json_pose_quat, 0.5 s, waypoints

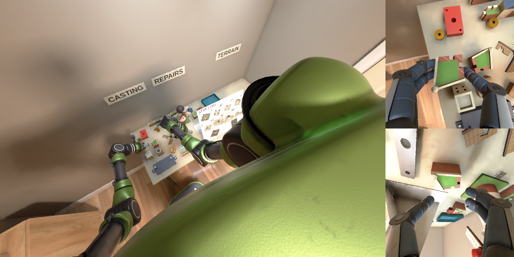R 509 -316 902, 17 -46 -87, 94 34 0, 60, tips 0 -39 145, 12 38 146, -12 38 146. L 596 37 908, 39 -18 -91, -41 -91 0, 45, tips 0 31 145, 12 -31 147, -12 -31 147. Base. Camera 88 -42 1805, 38 -31 -87, -62 -78 0
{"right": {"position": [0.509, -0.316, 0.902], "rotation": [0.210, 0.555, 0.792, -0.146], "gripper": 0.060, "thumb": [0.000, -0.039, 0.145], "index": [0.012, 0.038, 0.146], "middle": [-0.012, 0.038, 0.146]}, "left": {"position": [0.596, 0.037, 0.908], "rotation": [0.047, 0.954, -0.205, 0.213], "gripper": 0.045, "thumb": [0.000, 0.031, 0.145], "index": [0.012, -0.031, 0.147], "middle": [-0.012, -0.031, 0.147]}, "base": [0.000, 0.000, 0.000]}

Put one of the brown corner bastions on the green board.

{"right": {"position": [0.511, -0.316, 0.855], "rotation": [0.206, 0.555, 0.793, -0.142]}, "left": {"position": [0.594, 0.037, 0.911], "gripper": 0.030, "thumb": [0.000, 0.020, 0.142], "index": [0.012, -0.021, 0.145], "middle": [-0.012, -0.021, 0.145]}}
